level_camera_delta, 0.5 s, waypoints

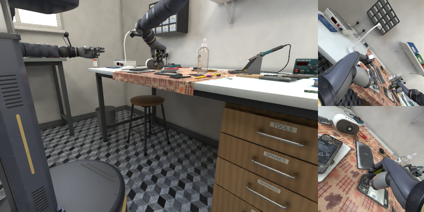R -7 33 982, 10 99 13, 61 -17 77, 5, tips 15 36 125, 25 56 126, 7 55 125, -10 41 63, -21 40 57. L -382 -48 1110, 97 0 -24, -24 0 -97, 35, tips 15 -22 124, 24 -72 125, 6 -72 125, -10 -40 66, -22 -39 59. Base. Camera 856, 0 29 96, 100 0 0

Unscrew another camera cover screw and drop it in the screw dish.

R501505499500508499495t501503499i499496499m500499500r500500499l500500500 L500500500500500500499t500499500i500500500m500500500r500500500l500500499 B500500501
